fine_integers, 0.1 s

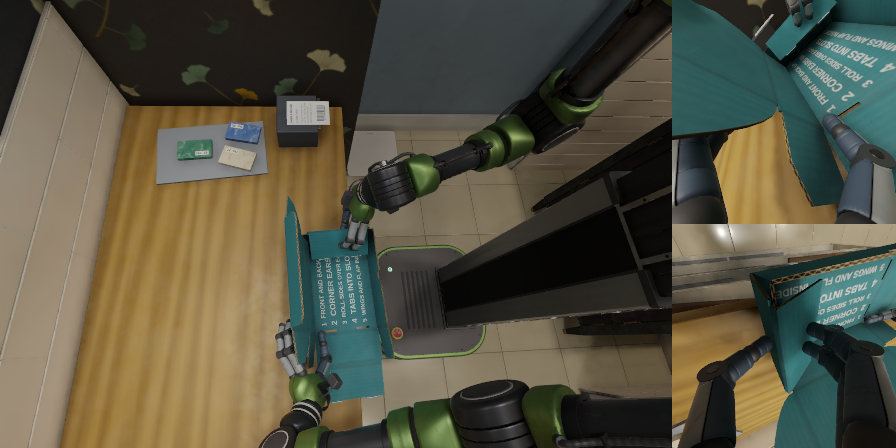R 416 -95 919, 27 37 -89, -5 93 37, 34, tips 0 -21 145, 12 32 147, -12 28 147. L 518 127 912, 5 -95 -30, -68 19 -71, 92, tips 0 53 146, 12 -57 147, -12 -56 147. Base. Camera 505 143 1675, -8 -33 -94, -100 6 7
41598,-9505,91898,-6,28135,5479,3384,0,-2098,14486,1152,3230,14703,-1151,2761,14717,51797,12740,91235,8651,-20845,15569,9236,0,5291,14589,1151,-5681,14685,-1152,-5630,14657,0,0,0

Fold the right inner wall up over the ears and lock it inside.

41624,-9503,92210,-587,28336,6034,1829,0,-1316,14250,1151,2552,14645,-1151,2049,14563,51598,12677,90575,8210,-21285,15921,7011,0,3987,14596,1152,-4327,14742,-1151,-4222,14714,10,-11,-5
